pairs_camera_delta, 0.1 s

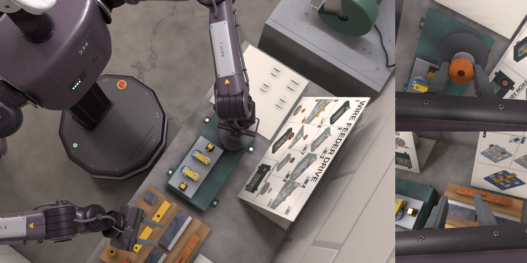R -117 283 1149, 71 33 63, -25 94 -22, 40. L 117 -2 1286, 0 22 98, 97 25 -6, 37. Base. Camera 1401, 0 -23 -97

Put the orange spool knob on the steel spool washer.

R: position x=+0 y=+0 z=+0 rotation rx=-0.1 ry=+0.0 rz=+0.0 | L: position x=-1 y=+2 z=+2 rotation rx=+0.0 ry=-0.2 rz=-0.1 grip=-12 | base forward=+0 left=+0 turn_left=+0.0
